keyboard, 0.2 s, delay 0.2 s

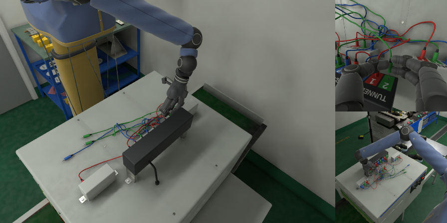R 77 784 694, -20 96 -19, 61 27 75, 2, tips 0 -15 159, 15 9 160, -15 11 161. Base. Camera 887, 7 74 67, 100 -9 0

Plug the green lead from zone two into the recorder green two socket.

> d3 r1 s2 e2 x2
